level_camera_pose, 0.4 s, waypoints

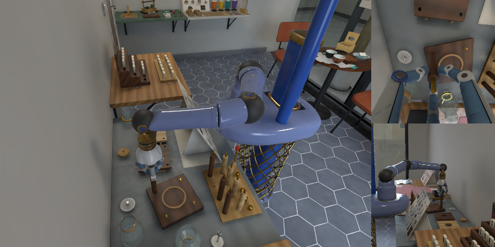R -117 657 493, 1 100 1, 97 -1 -24, 19, tips 0 -17 147, 16 9 147, -16 9 147. Base. Camera 815, 1 64 77, 100 -2 0
R471664373501600501597499476019t500500500i500500500m500500500 B500500500

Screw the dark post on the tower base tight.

R471664373500600501547501412001t500522487i471484479m527483481
